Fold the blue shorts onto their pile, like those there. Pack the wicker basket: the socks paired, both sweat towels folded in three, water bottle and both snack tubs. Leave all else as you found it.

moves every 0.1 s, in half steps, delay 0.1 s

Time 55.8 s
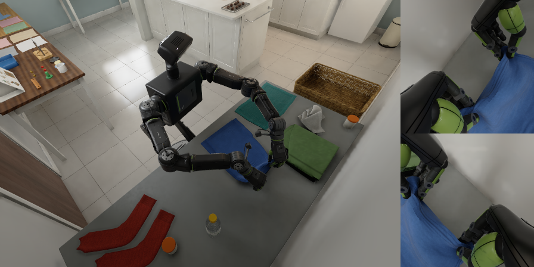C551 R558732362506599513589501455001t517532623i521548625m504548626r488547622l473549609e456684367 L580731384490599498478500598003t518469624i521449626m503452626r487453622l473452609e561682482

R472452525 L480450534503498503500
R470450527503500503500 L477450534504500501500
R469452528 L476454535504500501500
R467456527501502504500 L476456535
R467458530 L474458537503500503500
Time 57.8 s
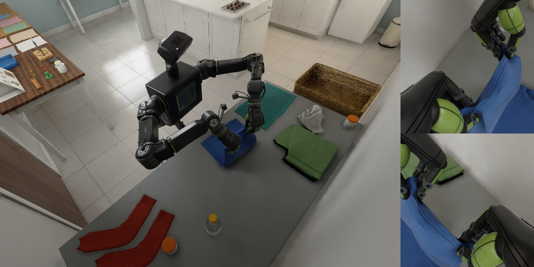C551 R528700394499598520589509455001t517532623i521548625m504548626r488547622l473549609e438667362 L550700416483598505478492597003t518469624i522449626m503452626r487453622l473452609e571662512

hold
hold
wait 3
R492500506501500501500 L494500511
R484502513 L489502517501500501500e500492511
R475504523501500504500e490494499 L482504527503500503500e500492514
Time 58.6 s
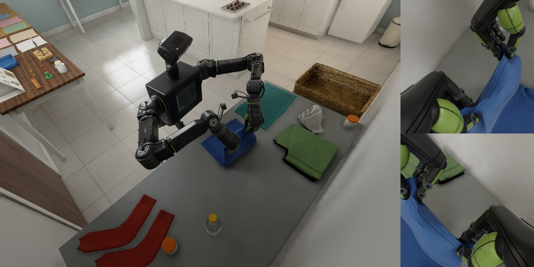C551 R527700395499598521589510456001t517532623i521548625m504548626r488547622l473549609e438668362 L549700418482598505478491597003t518469624i521449626m503452626r487453622l473452609e571661513

R467506530503500506500e492494500 L474506534506500503500
R463512537504500507500e490498499 L470512541507500504500
R462516538506502506500 L469516542506500506500
R460518540506502506500 L467520544506500506500
R460520540504500507500 L466522542508498506500
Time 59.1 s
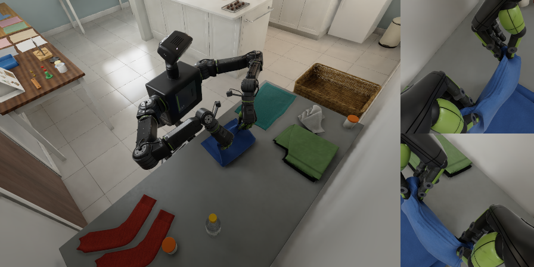C551 R518704405495597525588516455001t517532623i521548625m504548626r488547622l473549609e435667362 L541704427478597509479486597003t518469624i521449626m503452626r487453622l473452609e572662519

R463522540504500507500 L467524541508498506500
R463526537507500507500 L469526540507500504500
R465526535507500507500 L470526538506500506500t503460480
R466526534504500507500 L472528537507500507500
R467528532504500507500 L473528535508500506500
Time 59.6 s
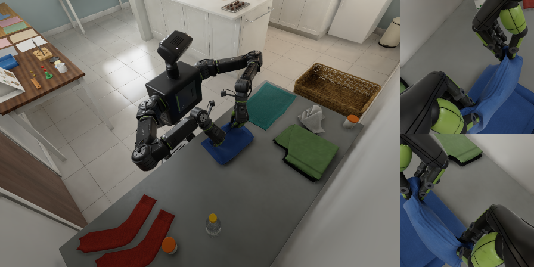C551 R509711414490595530587523457001t517532623i521548625m504548626r488547622l473549609e434670361 L533711436472595514480480596003t518469624i521450626m503453626r487453622l473452609e573665523

R470530532506500506500 L474530534507500504500
R470532530506500506500 L476532532504500504500
R472536528503500506500 L476536532504500504500
R472538528503500506500 L476538532506500503500e501512513
R473540530504500504500 L477540531506498503500e501510513
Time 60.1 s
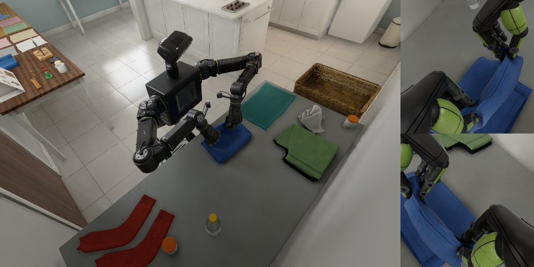C551 R502720422485593534586529458001t517532623i521548625m504548626r488547622l473549609e434674361 L526721444469593518481475595003t518469624i521450626m503453626r487453622l473452609e573669527

R473544527504500504500 L480542528506498503500
R475546525e501518499 L479546527504500504500
R476548524501498504500 L479550527504500504500
R477548523503498506500 L482550527506500503500
R480546520504500504500 L484546521506500503500
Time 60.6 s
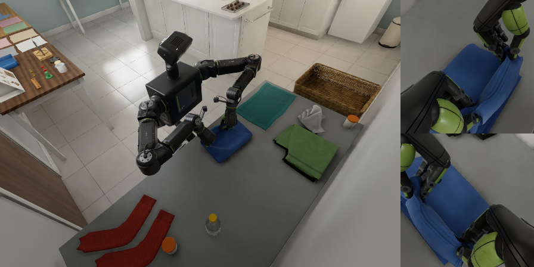C551 R497731429482592536585533459001t517532623i521548625m504548626r488547622l473549609e435679361 L521732450466592521481471594003t518469624i521450626m503453626r487453622l473452609e573674528

R482542516503500503500 L487540518
R486532511 L490532516501500501500
R489522508501500501500 L493522513501500501500
R492512506 L496512507
hold
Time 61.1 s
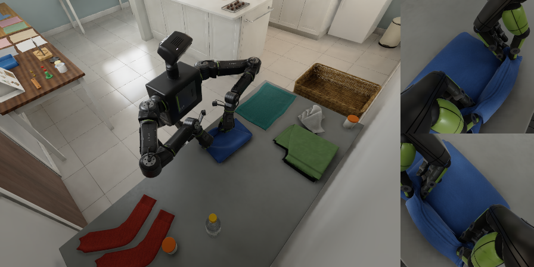C551 R494740432481590539585535460001t517532623i521548625m504548626r488547622l473549609e435686361 L518741453464590523482469593003t518469624i521450626m503453626r487453622l473452609e573680529

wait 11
R496496499t503535484i497479489m501490494r500502500l499501501 L500496506t502462482i497523488m502510494r500498500l499498500
R494494500t501518494i499497498m500505499r499508501l497511503 L500494506t500480492i499503498m501495498r500491501l497488502
R494492500499500501500t499491501i500522502m500526501r499527502l497526502 L500492506t498507500i500479502m500474501r498476502l497474502
R494492500t498477501i500535501m500536501r499533500l501533499 L500490506t497522501i500473500m500468501r498464501l501467500e500488503
R496490501t498472501i499528499m500528498r500526499 L499490504t497528502i499475499m501476499r500474499l502476498
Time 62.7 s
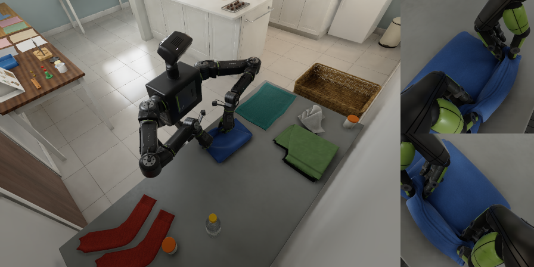C551 R493740432480590538584536460016t516531623i521560627m504564627r486564624l469567612e435685361 L518740454464590523482469593017t517469623i521437627m503436626r486436624l469433612e573679530

R496492501t499482501i499518498m500514498r501511498l502512498 L499492504t498519500i499482497m501485498r502488498l502488498
R496492501t500495500i500506499m500503499r501505499l501505499 L497494506t500506500i500492499m501494499r502496498l501495499
R496492501i500502500 L499492504
R496492501 L499492504t500498500
R496492501i500499500 L499492504i500501500
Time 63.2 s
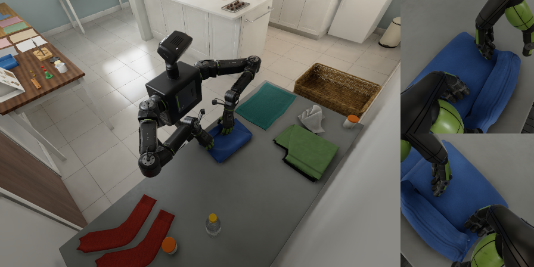C551 R492738432480590538584536460060t515509624i521585626m504584625r487584622l472587609e435684361 L518738455464590524482469593061t515492625i521415625m504416625r487416622l472413609e573678531

R497492500 L497492503t500499500
R497492500 L497492503
L499494501
hold
hold
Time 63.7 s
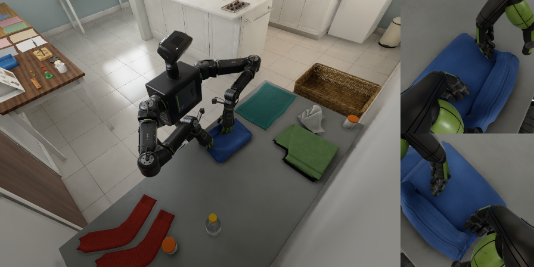C551 R492737432480590538584536460060t515509624i521584625m504584625r487584622l472587609e435683361 L518737455464590524482469593059t515490624i521416625m504416625r487415621l472413609e573677531

L499498501
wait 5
R501486499499504501500 L504486501
R503472497496506501500 L508472503500498497500
R506454494493510501500 L517456503500498494500
R510444490492514503500 L523446503499500493500
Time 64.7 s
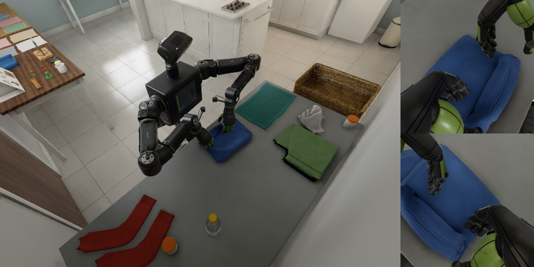C551 R493731431481591537582535455060t515509624i521584625m504584625r487584622l472587609e437679361 L520732455466591523481469593059t515490625i521416625m504416625r487415621l472413609e573674533

R517446486490518504500 L528446500499500493500
R520458483487520504500 L531458500497500492500
R521476482486520500500 L535476499494498489500
R524490482484520496500 L537490497493498487500
R525498480484522496500 L538496496490498487500
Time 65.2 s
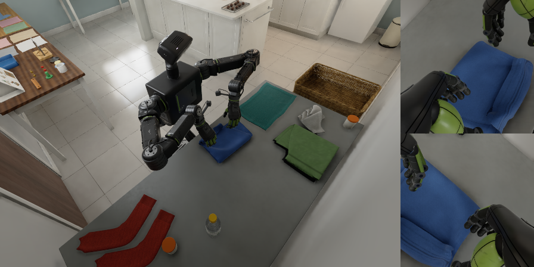C551 R499723426486595529572530437060t515509624i521584625m504584625r487584622l472587609e445671363 L530723455474594519477474594059t515490625i521416625m504416625r487415621l472413609e572670537

R527498479483522497500 L538498493489498486500e496498518
R530498479483522497500 L538500493492498486500e497494517
R531498480483522494500 L540500492492498486500
R531502477484522496500 L541500490490498484500
R534502477484520496500e535482518 L541502487490498484500
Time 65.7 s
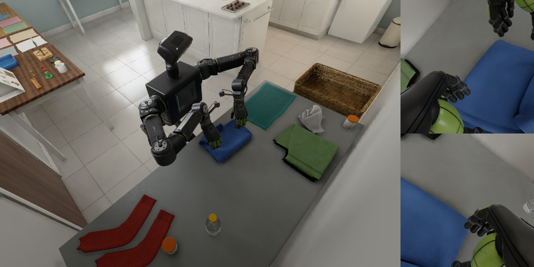C551 R508723419494598516558517420060t515509624i521584625m504584625r487584622l472587609e455669367 L541723452486598510473486595059t515490625i521416625m504416625r487415621l472413609e571670542

R535502476484520496500e535474521 L542504486490500487500
R537502477483522494500e537466523 L542504486490500487500
R534504480484520496500e537466526 L540504486490498487500
R530504482487516496500e530468524 L534504486492498489500
R523502486492512497500e521478518 L525502489494498492500
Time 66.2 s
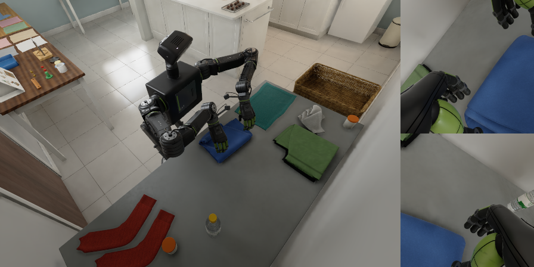C551 R518725413499600503543503410060t515509624i521584625m504584625r487584622l472587609e464661373 L553725448497600502471498596059t515490625i521416625m504416625r487415621l472413609e571672544

R516502490494508497500 L516500493496498493500
R506500494496504499500 L507500496
R500498497
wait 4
L496498499
R497500497
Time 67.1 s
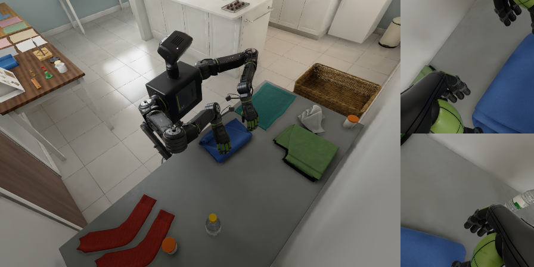C551 R520725411500600500540500408060t515509624i521584625m504584625r487584622l472587609e466659375 L556726447500600500471500596059t515490625i521416625m504416625r487415621l472413609e571673544

L496498499
R497498500
hold
hold
R497502500501502499500 L496500496
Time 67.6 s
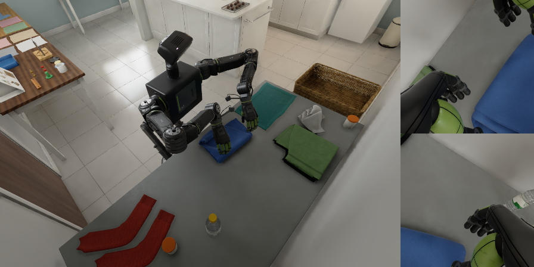C551 R520726411500600500540500408060t515509624i521584625m504584625r487584622l472587609e466660375 L555726446500600500471500596059t515490625i521416625m504416625r487415621l472413609e571673544

R497508497501504499500 L494506489501502501500
R497514497501508499500 L493512482
R499518496504510499500 L490518476503502503500
R499522496506510497500 L489524475503502503500
R499526496504512496500 L489528475503502503500
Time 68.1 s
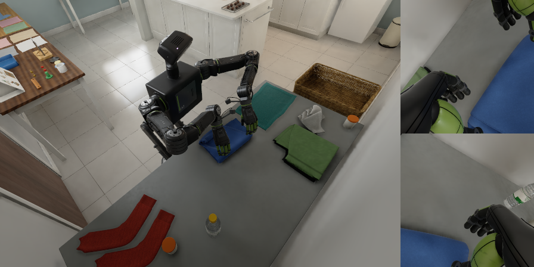C551 R520730411501600503533502406060t515509624i521584625m504584625r487584622l472587609e466663374 L554730442498600502472498596059t515490625i521416625m504416625r487415621l472413609e572674537

R497530497503512497500 L490528476503502503500
R496530499504512499500 L492528480503502503500
R497532500504510499500 L493530487501502501500
R499532499503508497500 L496532493501502501500
R499534499 L496534496
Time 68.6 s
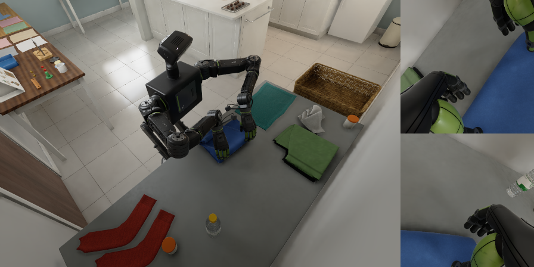C551 R520738410503600506524505403060t515509624i521584625m504584625r487584622l472587609e467667374 L552738437496600504474495596059t515490625i521416625m504416625r487415621l472413609e573677532

R497534500 L496534499
R499534501 L497532500
R499530501 L497528500
R497522500 L497522500e500504494
R497514500 L497514500e500504497
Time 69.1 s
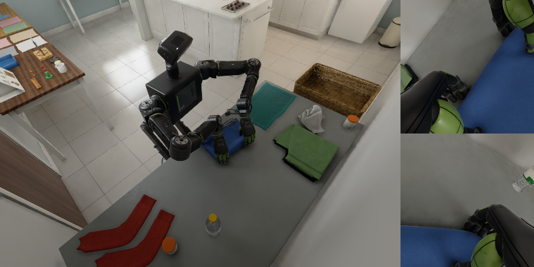C551 R520747410504600506523505403059t515510624i521584625m504584625r487584622l472587609e469674374 L552747437495600504474495597059t514490624i521416625m504416625r487415621l472413609e573682530

R497510500 L497508500e500504497
L499508501
hold
Lt502499500
Rt500502501i500499500m500499500r500499500l500498500 Li500501500m500501500r500501500
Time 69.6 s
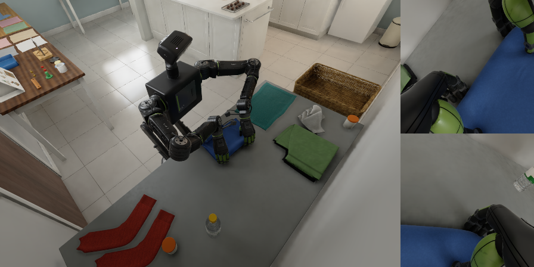C551 R521747410504600507523506403060t515509624i521584625m504584625r487584622l472587609e469674374 L552747437495600505474494596060t514491624i521416625m504416625r487415621l472413609e573682529

Rt500506501i500495500m500495500r500495500l500495500 Lt501495500i500505500m500505500r500505500l500504500
Rt500505500l500495500
Ri500495500m500495500r500495500l500495500 Lt501494500i500505500m500505500r500505500l500503500
Ri500495500m500495500r500495500l500495500 Li500505500m500505500r500505500l500503500
Rt500505500i500495500m500495500r500495500l500495500 Li500505500m500505500r500505500l500504500
Ri500495500m500494500r500495500l500495500 Lt501499501i500505500m500505500r500505500
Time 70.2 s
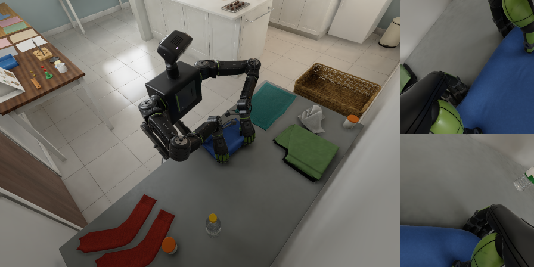C551 R520747410504600507523506403051t515511624i521576626m504577626r488578622l472578609e469674374 L552747437495600505474494596052t514490624i521423626m504423625r487423622l472419610e573682529

Rt500506500i500495500m500494500r500495500l500495500 Li500505500m500505500r500505500l500503500
Ri500495500m500494500r500495500l500495500 Lt501499500i500505500m500505500r500505500l500504500
Ri500494500m500494500r500495500l500495500 Li500506500m500505500r500505500
Rt500502500i500494500m500494499r500495500l500495500 Lt501499500i500506500m500505500r500505500l500504500
Ri500494500m500494499r500495500l500495500 Li500506500m500505500r500505500l500504500
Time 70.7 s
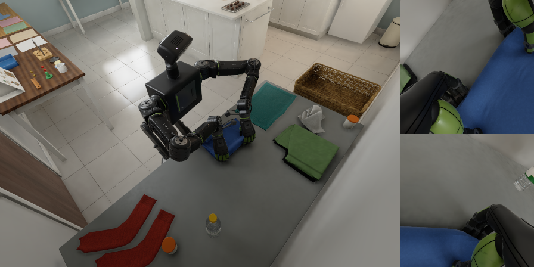C551 R520747410504600507523506403043t515511624i521568626m504569626r488571622l472571609e469674374 L552747437495600505474494596045t514491624i521430626m504431626r487431622l472425610e573682529

Ri500494499m500494499r500495500l500495500 Li500506500m500505500r500505500l500504500
Ri500494500m500495500r500495500l500495500 Li500506500m500506500r500505500l500505500
Ri500495500m500495500r500495500l500495500 Li500507499m500506499r500505500l500505500
Ri500495500m500495500r500495500l500495500 Li500507499m500506499r500505500l500506500
Ri500494500m500494500r500494500l500495500 Li500506500m500505500r500505500l501506500
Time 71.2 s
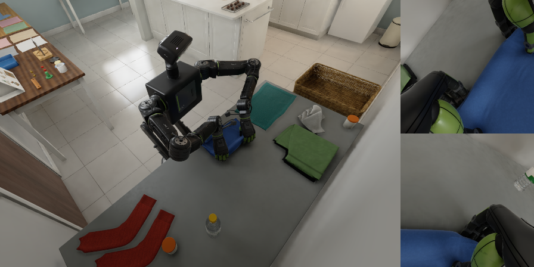C551 R521747410504600507523506403037t514510624i521560626m504562626r488563622l472563609e469674374 L552747437495600505474494596037t514491624i521438626m504440625r487438622l472432610e573682529

Ri500494500m500494500r500494500l501495500 Li500505500m500504500r500505500l501506500
Ri500494499m500494499r500494500l501495500 Li500506500m500504500r500505500l500506500
Ri500493499m500494499r500494500l500495500 Li500507499m500505500r500505500l500506500
Ri500493499m500494499r500494500l500495500 Li500507499m500505500r500505500l500506500
Rm500495500r500494500l500495500 Li500508499m500505500r500505500l500506500
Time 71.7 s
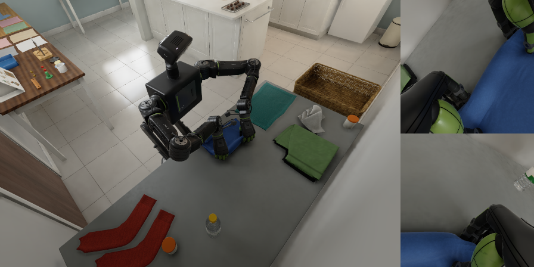C551 R521747410504600507523506403030t514509624i521554626m504555625r487555622l472556609e469674374 L552747437495600505474494596031t514491624i521444626m504446625r487445622l472441610e573682529

Ri500495499m500495500r500494499l500495500 Lm500505500r500506500l500506500
Rm500495500l500496500 Lt501491500i499505499m500501500l500507499
Rt501519499i499494498m500497499 Lt502473497i498511496m500505498
Rt503536493i498487494m501494496r500499500 Lt504457490i497519491m501509495
Rt505550485i497480489m501490494 Lt505449482i497525487m501513493
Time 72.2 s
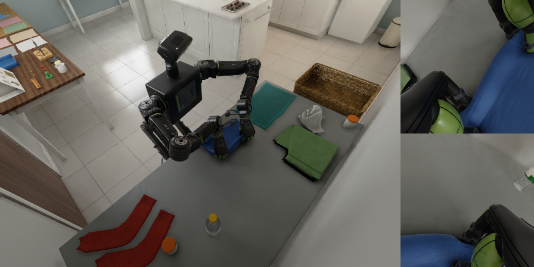C551 R521747410504600507523506403020t515512624i521546624m504548625r487547621l472549610e469674374 L552747437495600505474494596017t515484624i521452625m504452625r487453622l472451609e573682529

Rt505548482i497481489m501489494 Lt504459483m501511494
Ri496484491m500490495
Rt505543482i497483490 Lt504463484
Rm500490495 Lt504462483
Rt505543482 L499508501
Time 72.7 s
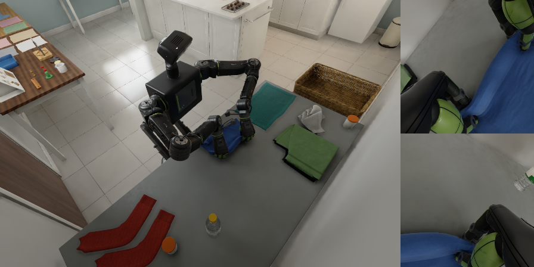C551 R521747411504600507524506403005t515524623i521544623m504545624r487547622l472549610e469674374 L552747437496600504474495596003t516471623i521452625m504453625r487453622l472451609e573682529

hold
Rt505543481i497481489
Rt505543481
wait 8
R496510496
hold
R496510493499502501500
hold
hold
hold
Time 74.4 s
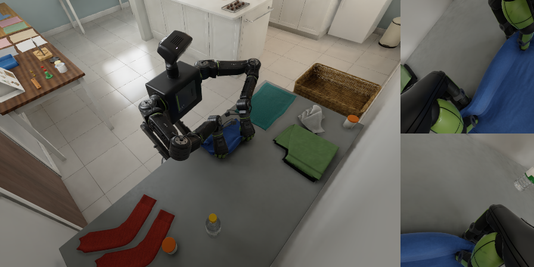C551 R521747411504600507523506403005t516525624i521545624m504545625r487547622l472549610e469674374 L552747437496600504474495597002t516470623i521452625m504453625r487453622l472451609e573682529

hold
R494504494 L499504501
R494498494 L499496501
R496488496 L499486501
R496476496 L500476503
R496464496 L500466503
R494458497 L499460504
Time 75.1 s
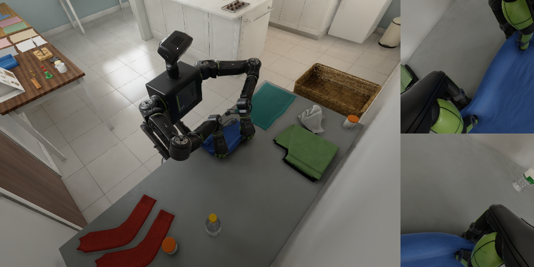C551 R521744410504600507523506403004t516526624i521546624m504546625r487547622l472549610e468671374 L552744437495600504474495596002t516470623i521452625m504453625r487453622l472451609e573680530

R494456497 L500458503
R494456497 L500456503
R494458497497500500500 L500456503499500499500
R496456499496498499500 L501456501496498499500
R496456499493498499500e496456507 L503456503494498497500e500478511
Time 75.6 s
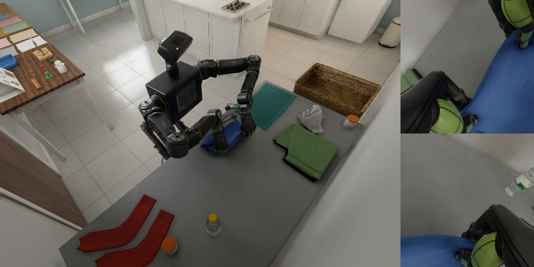C551 R520734410504600505523504403004t516526624i521546624m504546625r487547622l472549610e467665374 L552733437496600503474496597002t516470623i521452625m504453625r487453622l472451609e573676532

R497456497493498499500e496446510 L503456503494498497500t504462482
R497456497494498500500e494454508 L501456504496496499500
R496458499494498500500e494462508 L501456501496496499500
R494460497494498500500e493456513 L501460501494498497500
R496466496e491454514 L501464501
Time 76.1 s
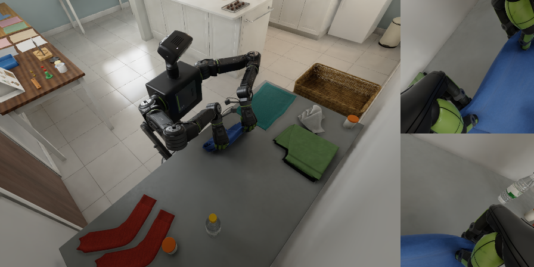C551 R521723410506600500525499403004t516527624i521546624m504546625r487547622l472549610e466653377 L552723437497600498472501596002t516470623i521452625m504453625r487453622l472451609e573671534

R497472497497500500500 L501472501499498499500
R496480499497500500500 L501478501499498499500
R494488497
hold
hold
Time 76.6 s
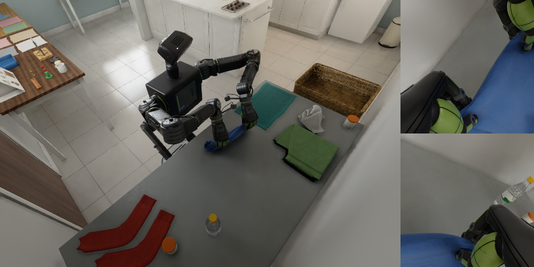C551 R521718410506600499526497403004t516527624i521546624m504546626r487547622l472549610e465649378 L552718437498600496471503596002t516470623i521452625m504453625r487453622l472451609e572670535

hold
hold
hold
hold
hold
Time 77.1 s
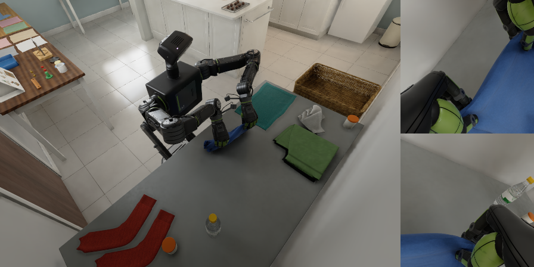C551 R521718410506600499526497403004t516527624i521546624m504546626r487547622l472549609e465649378 L552718437498600496471503596002t516470623i521452625m504453625r487453622l472451609e572670535

hold
hold
hold
hold
hold
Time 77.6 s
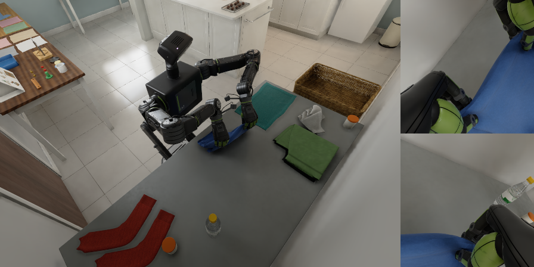C551 R521718410506600499526497403004t516527624i521546624m504546626r487547622l472549609e465649378 L552718437498600496471503596002t516470623i521452625m504453625r487453622l472451609e572670535

hold
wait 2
R496492499 L501492501
R496480499e499482501 L501480501e500484503
R494464497e499466501 L500462503e500468503
R494450497e497454500 L500448503499500499500e500456503
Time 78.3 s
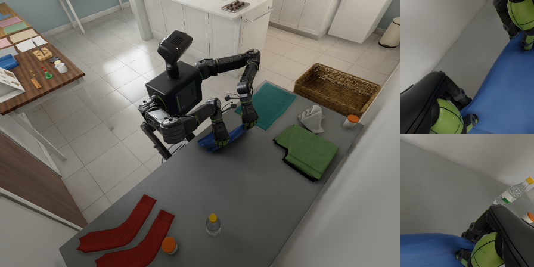C551 R521716410506600499526497403004t516527624i521546624m504546626r487547622l472549609e465645379 L552716437498600496471503596002t516470623i521452625m504453625r487453622l472451609e572666535

R494444497e496452499 L501442501e500452503
R494446497e497454500 L501446501e499454501
R494454497e499458499 L499454501e500458500
R494460497e501458499 L499460501e500458500
R494470497e503466500 L501470501e500464500
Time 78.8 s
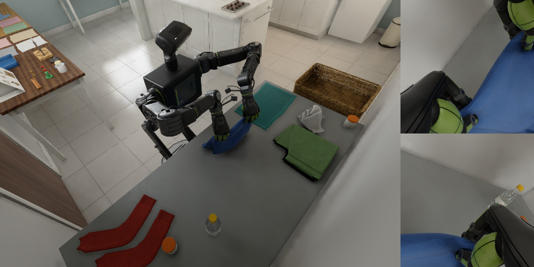C551 R521703410506600499526497403004t516527624i521546624m504546626r487547622l472549609e465633378 L552703437498600495471504596002t516470623i521452625m504453625r487453622l472451609e572654535

R496486499 L500484503
L500496503
hold
hold
hold
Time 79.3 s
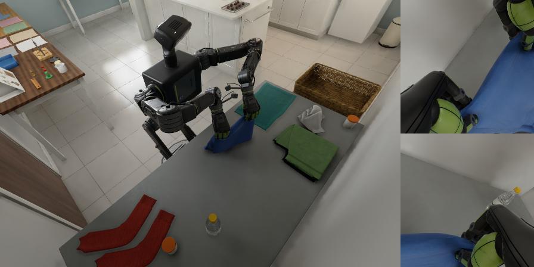C551 R521701410506600499526497403004t516527624i521546624m504546626r487547622l472549609e465631378 L552701437498600495471504596002t516470623i521452625m504453625r487453622l472451609e572652535

hold
R494486494499498501500 L500486500500498500500
R494476492 L501476499500496500500
R493464487496496501500 L499462496497494500500
R492454483494492503500 L496452493497492500500
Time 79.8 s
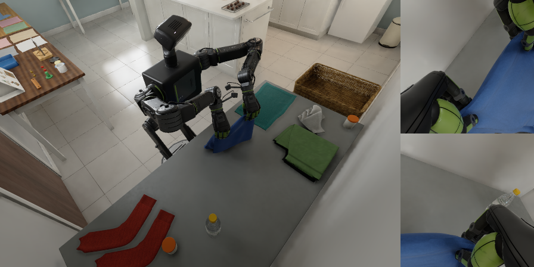C551 R521698409506600498527496404004t516527624i521546624m504546626r487547622l472549609e463629378 L553698436497600495469504595002t516469623i521452625m504453625r487453622l472451609e572651534

R492448477494490503500 L493446490497492500500
R492444472494490503500 L490444487497490500500
R492448469493490504500 L489448486496488501500
R492454466493490504500 L484452484496488501500
R493462462493488504500 L482460484494486500500
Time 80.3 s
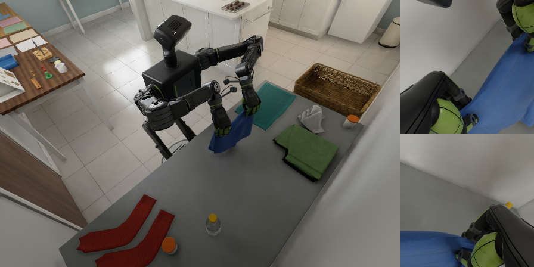C551 R520686403504600493536492407004t517527624i521546624m504546626r487547622l472549609e455624376 L550686432497600491461507592002t516469623i521451625m504453625r487453622l472451609e572645530

R493468459493486504500 L477468483494484500500
R494474455493482504500 L472472480496482501500e494472463
R497476449493480504500 L463474477496480501500e492468455
R497478446494480506500 L456476476496478501500e489468446
R499478442494480506500 L451480473496478501500
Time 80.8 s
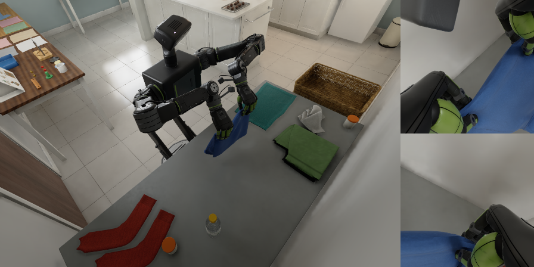C551 R521679392503599489550489414004t517527624i521546624m504547626r487547622l472549609e444624372 L543679426498599486447511584002t516469623i521451625m504453625r487453622l472451609e570638518

R500480441493480504500 L446480472496478501500
R499482442493482504500 L445482470494480503500
R497484443492480506500 L446484469494480503500
R499488445492480503500 L449488469496478501500
R497492449492480503500 L451492467496478501500e463474429
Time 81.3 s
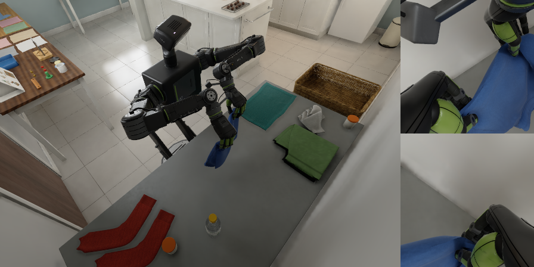C551 R521675377501599484566487426004t517527624i521546624m504547626r487547622l472549609e434628368 L529676417499598482431513571002t516469623i521451625m504453625r487453622l472451609e564631499

R494494452493480504500 L453494467496480501500e461476435
R494494455493480504500 L456494467496482501500t504464483
R496494459493480501500 L458496469496482501500
R497494460492482500500 L458496469494482500500
R496496462493480501500 L458496469496482499500
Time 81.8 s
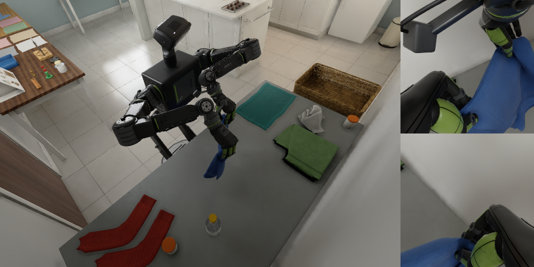C551 R521675365503598479579485440004t517527624i521546624m504547626r487547622l472549609e426632366 L518675406502597478419514557002t517468623i522450626m504453625r487453622l472451609e553627482

R494496463493480501500 L459496467497482500500
R493494465493480501500 L459496467497482500500
R494494469493482501500 L462496470497484500500
R494494475493484501500 L465496476496486501500
R497494483494488500500 L473496484496490501500e463494474
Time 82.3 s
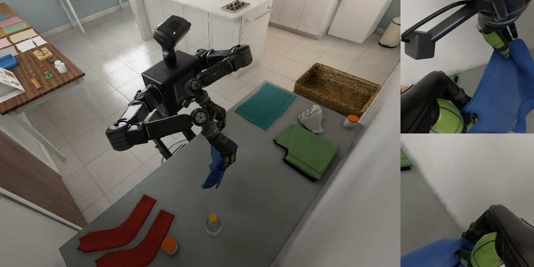C551 R520675356505597475588484455004t517527624i521546624m504547626r487547622l472549609e420636364 L508675396506597476411516543002t517468623i522449626m504453625r487453622l472451609e540627469

R497494489496492499500 L482494490497494500500
R500494494 L490494499
L496494504500498500500
hold
L496496507
